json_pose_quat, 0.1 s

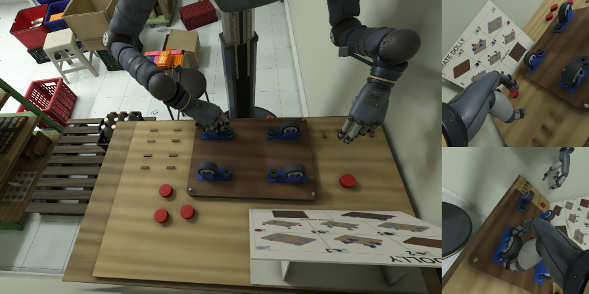R 346 -234 934, 1 -1 -100, 34 94 0, 64, tips 15 6 124, 24 84 125, 6 84 125, -10 43 56, -22 42 51. L 526 129 994, 0 0 -100, -73 69 0, 46, tips 16 -16 124, 24 -77 126, 6 -78 126, -10 -40 66, -21 -39 60. Camera 801 -253 1548, -51 4 -86, 25 96 -11
{"right": {"position": [0.346, -0.234, 0.934], "rotation": [0.005, 0.172, 0.985, -0.002], "gripper": 0.064, "thumb": [0.015, 0.006, 0.124], "index": [0.024, 0.084, 0.125], "middle": [0.006, 0.084, 0.125], "ring": [-0.010, 0.043, 0.056], "little": [-0.022, 0.042, 0.051]}, "left": {"position": [0.526, 0.129, 0.994], "rotation": [0.001, 0.396, -0.918, 0.001], "gripper": 0.046, "thumb": [0.016, -0.016, 0.124], "index": [0.024, -0.077, 0.126], "middle": [0.006, -0.078, 0.126], "ring": [-0.010, -0.040, 0.066], "little": [-0.021, -0.039, 0.060]}}

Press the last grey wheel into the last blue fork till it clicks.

{"right": {"position": [0.345, -0.234, 0.934], "rotation": [0.005, 0.171, 0.985, -0.002], "gripper": 0.086, "thumb": [0.015, -0.004, 0.124], "index": [0.024, 0.099, 0.125], "middle": [0.006, 0.098, 0.125], "ring": [-0.010, 0.040, 0.060], "little": [-0.021, 0.039, 0.054]}, "left": {"position": [0.526, 0.129, 0.993], "index": [0.025, -0.078, 0.125], "ring": [-0.010, -0.041, 0.066]}}
